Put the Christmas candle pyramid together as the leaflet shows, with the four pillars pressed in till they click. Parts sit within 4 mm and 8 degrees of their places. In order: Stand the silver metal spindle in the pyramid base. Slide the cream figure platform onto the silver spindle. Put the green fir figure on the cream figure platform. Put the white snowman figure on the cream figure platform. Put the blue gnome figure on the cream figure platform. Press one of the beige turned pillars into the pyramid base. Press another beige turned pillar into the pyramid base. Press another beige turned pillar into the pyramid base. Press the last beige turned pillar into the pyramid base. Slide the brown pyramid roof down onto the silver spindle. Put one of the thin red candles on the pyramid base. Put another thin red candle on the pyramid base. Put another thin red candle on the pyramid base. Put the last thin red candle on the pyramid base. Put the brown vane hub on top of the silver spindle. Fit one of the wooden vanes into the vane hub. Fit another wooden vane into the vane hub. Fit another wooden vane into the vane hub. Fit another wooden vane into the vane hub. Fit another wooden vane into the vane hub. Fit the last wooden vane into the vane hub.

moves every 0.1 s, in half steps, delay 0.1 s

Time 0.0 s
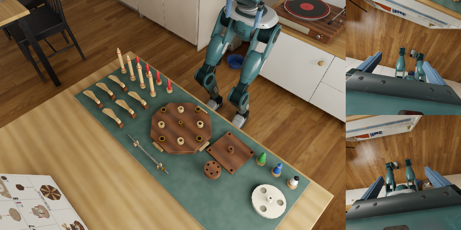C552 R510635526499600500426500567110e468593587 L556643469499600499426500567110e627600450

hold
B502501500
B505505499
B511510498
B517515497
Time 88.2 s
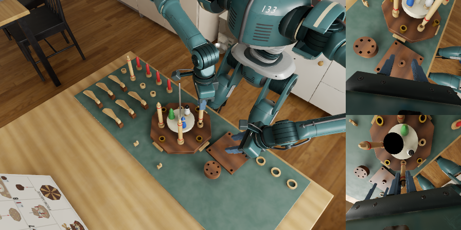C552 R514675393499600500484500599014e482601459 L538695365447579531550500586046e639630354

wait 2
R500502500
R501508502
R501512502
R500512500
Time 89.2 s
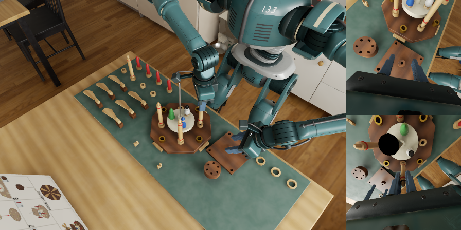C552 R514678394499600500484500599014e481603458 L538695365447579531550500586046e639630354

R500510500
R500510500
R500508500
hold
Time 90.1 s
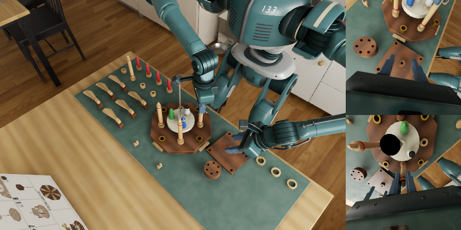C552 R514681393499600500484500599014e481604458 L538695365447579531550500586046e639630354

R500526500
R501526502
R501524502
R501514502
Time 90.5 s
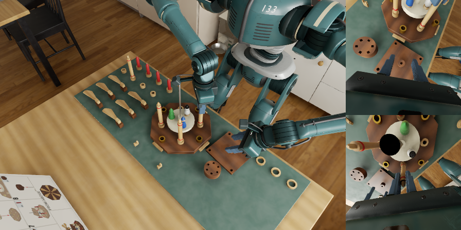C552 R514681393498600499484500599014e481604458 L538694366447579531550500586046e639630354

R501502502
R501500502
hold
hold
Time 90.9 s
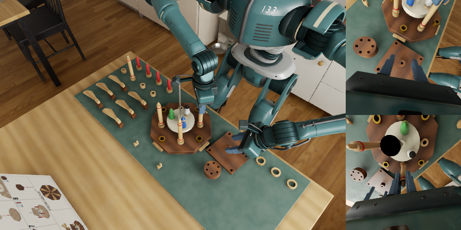C552 R514681393499600500484500599014e481604458 L538695365447579531550500586046e639630354

hold
R501500502500500500514
hold
hold
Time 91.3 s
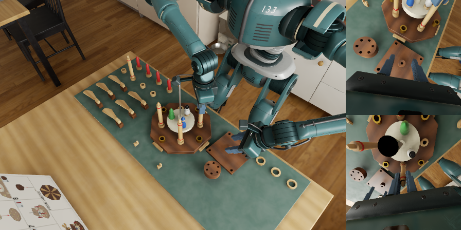C552 R514681394499600499484500599024e481604458 L538695365447579531550500586046e639630354

hold
hold
hold
R500488500
R500472500
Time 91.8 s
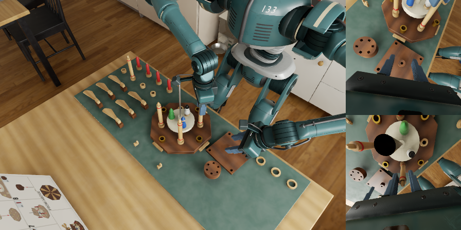C552 R514681394499600500484500599028e481604458 L538695365447579531550500586046e639630354

R500448500
R499434503
R490432509500494500500e499464521
R476438523500488500500
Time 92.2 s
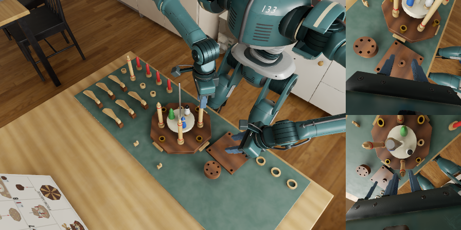C552 R513668394498600499483500599028e481598461 L538695365447579531550500586046e639630354

R455448544502484499500
R435458561502482499500
R424468571500480500500
R421476576500480500506e452494591
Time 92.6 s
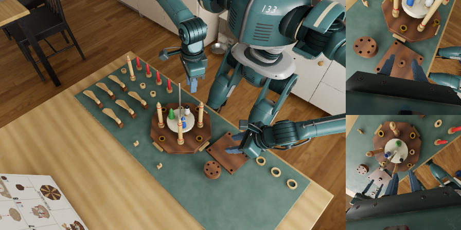C552 R502659406499600500471500596028e473595475 L538695365447579531550500586046e639630354

R421484576500480500500e458500591
R420490576502480499500e460508593
R420496576502480499500e466514589
R420498576502480499500e471518587
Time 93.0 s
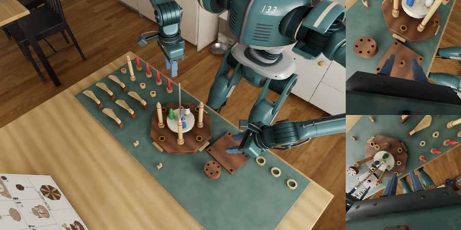C552 R485656421499600500457500590034e464596494 L538694365447579531550500586046e639630354

R420502578500480500500e476522590
R420506576500482500500e482526588
R421510576500482500500e487528584
R423514575502482499500e492530580
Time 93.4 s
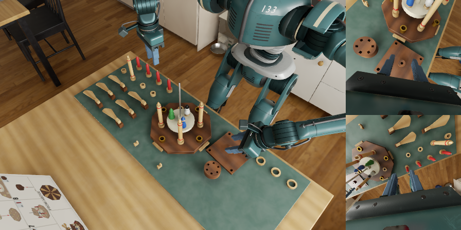C552 R468657438500600499445501583034e460601513 L538695365447579531550500586046e639630354

R423520575502484499500e497532575
R423524575501486502500e500534571
R425532573501492502500e503534568
R430542571e506532557
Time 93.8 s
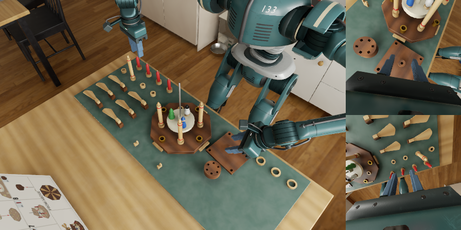C552 R452662453500600500437500578034e460608529 L538694365447579531550500586046e639630354

R439558559
R454562546
R473554528
R489538512
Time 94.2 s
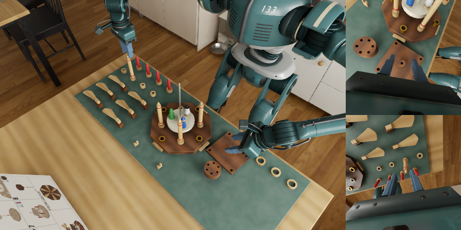C552 R443673463500600500437500578034e461614536 L538695365447579531550500586046e639630354

R497520503
hold
R500500500
hold
hold
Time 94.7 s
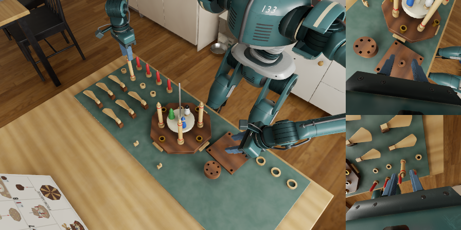C552 R442677464499600500437499578034e461616537 L538695365447579531550500586046e639630354

R499512498
R499524498499500498500
R500538500
R500540500
R500532500
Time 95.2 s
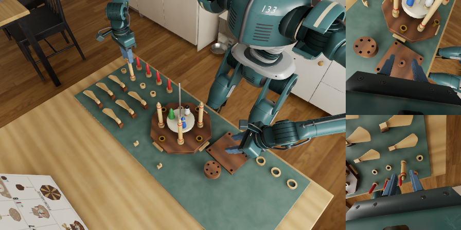C552 R442681464500600500437500578034e461617537 L538695365447579531550500586046e639630354

R500520500
hold
hold
hold
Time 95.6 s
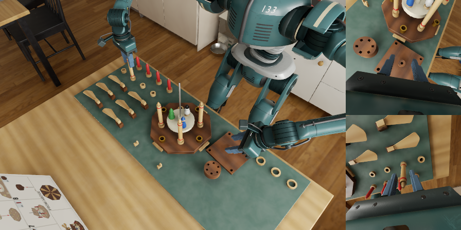C552 R442686464500600500437500578034e460618536 L538695365447579531550500586046e639630354

R500500500500500500466
hold
hold
hold
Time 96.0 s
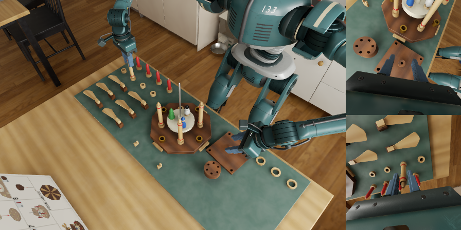C552 R442686464500600500437500578015e460618536 L538695365447579531550500586046e639630354

hold
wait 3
R500492500
R500482500
R500468500
